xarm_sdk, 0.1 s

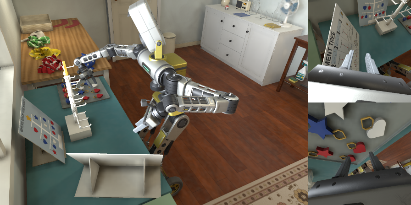R 345 -522 68, -35 36 -87, -72 -69 0, 55. L 321 365 317, 59 -37 -72, -58 -81 -5, 36. Base. Camera 612 1111 1026, -37 -73 -58, -90 43 2
right.set_servo_cartesian([344.5, -521.9, 68.4, 179.8, 30.1, -46.2])
right.set_gripper_position(428)
left.set_servo_cartesian([320.7, 364.7, 317.4, -175.9, -44.0, -38.2])
left.set_gripper_position(277)
base.move(0.0, 0.0, 0.0)

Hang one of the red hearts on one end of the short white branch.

right.set_servo_cartesian([335.0, -511.2, 45.4, 179.8, 30.1, -45.2])
